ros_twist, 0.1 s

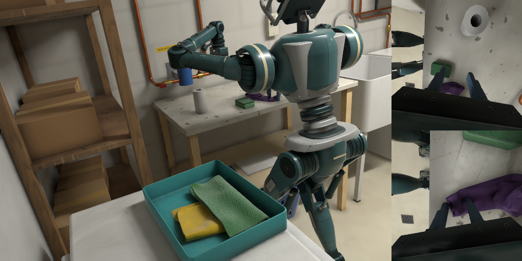R 341 -80 894, 6 2 -100, 92 38 7, 41. L 436 158 1072, 1 0 -100, 100 0 1, 49. Base. Camera -930 816 1390, 87 -31 -38, -38 -91 -14

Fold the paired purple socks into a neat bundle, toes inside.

right_twist: {linear: {x: 0.025, y: 0.006, z: 0.004}, angular: {x: 0.02, y: -0.10, z: -0.04}}
right_gripper: {position: 0.028}
left_twist: {linear: {x: 0.000, y: 0.000, z: 0.000}, angular: {x: 0.00, y: 0.00, z: 0.00}}
left_gripper: {position: 0.049}
cmd_vel: {linear: {x: 0.000, y: 0.000}, angular: {z: 0.00}}
